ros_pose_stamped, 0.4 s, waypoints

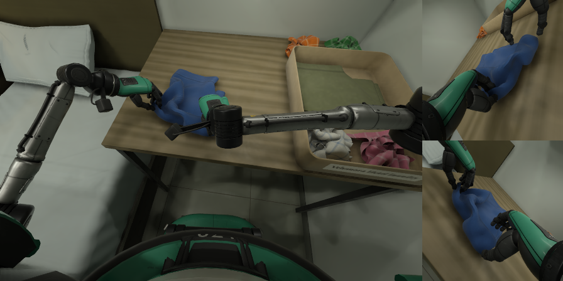R 441 30 840, 20 5 -98, 95 24 21, 64, tips 15 8 125, 21 87 126, 4 86 126, -13 87 122, -28 89 109. L 504 217 822, 8 -10 -99, -61 78 -13, 2, tips 16 -44 121, 22 -61 126, 5 -61 126, -12 -53 122, -27 -54 109. Base. Head 2 52. Camera 138 3 1253, 49 3 -87, 4 -100 -1
right_pose: {position: {x: 0.4407, y: 0.0297, z: 0.8396}, orientation: {x: 0.611, y: 0.785, z: 0.082, w: 0.065}}
right_gripper: {position: 0.0640}
right_thumb: {thumb_x: 0.0146, thumb_y: 0.0075, thumb_z: 0.1247}
right_index: {index_x: 0.0211, index_y: 0.0867, index_z: 0.1257}
right_middle: {middle_x: 0.0038, middle_y: 0.0863, middle_z: 0.1255}
right_ring: {ring_x: -0.0128, ring_y: 0.0866, ring_z: 0.1217}
right_little: {little_x: -0.0277, little_y: 0.0893, little_z: 0.1092}
left_pose: {position: {x: 0.5039, y: 0.2169, z: 0.8219}, orientation: {x: -0.325, y: 0.943, z: -0.061, w: 0.020}}
left_gripper: {position: 0.0015}
left_thumb: {thumb_x: 0.0161, thumb_y: -0.0442, thumb_z: 0.1213}
left_index: {index_x: 0.0222, index_y: -0.0605, index_z: 0.1258}
left_middle: {middle_x: 0.0049, middle_y: -0.0609, middle_z: 0.1261}
left_ring: {ring_x: -0.0125, ring_y: -0.0531, ring_z: 0.1218}
left_little: {little_x: -0.0275, little_y: -0.0544, little_z: 0.1091}
base: {forward: 0.0000, left: 0.0000, turn_left: 0.000}
head: {pan: 0.041, tilt: 0.904}

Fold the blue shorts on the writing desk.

right_pose: {position: {x: 0.4383, y: 0.0295, z: 0.8125}, orientation: {x: 0.610, y: 0.785, z: 0.082, w: 0.064}}
right_gripper: {position: 0.0639}
right_thumb: {thumb_x: 0.0146, thumb_y: 0.0077, thumb_z: 0.1246}
right_index: {index_x: 0.0211, index_y: 0.0869, index_z: 0.1257}
right_middle: {middle_x: 0.0038, middle_y: 0.0860, middle_z: 0.1255}
right_ring: {ring_x: -0.0128, ring_y: 0.0865, ring_z: 0.1217}
right_little: {little_x: -0.0277, little_y: 0.0893, little_z: 0.1093}
left_pose: {position: {x: 0.5037, y: 0.2170, z: 0.8220}, orientation: {x: -0.325, y: 0.943, z: -0.061, w: 0.019}}
left_gripper: {position: 0.0000}
left_thumb: {thumb_x: 0.0199, thumb_y: -0.0714, thumb_z: 0.1061}
left_index: {index_x: 0.0199, index_y: -0.0393, index_z: 0.1166}
left_middle: {middle_x: 0.0049, middle_y: -0.0473, middle_z: 0.1199}
left_ring: {ring_x: -0.0124, ring_y: -0.0532, ring_z: 0.1215}
left_little: {little_x: -0.0274, little_y: -0.0544, little_z: 0.1091}
base: {forward: -0.0002, left: 0.0000, turn_left: 0.000}
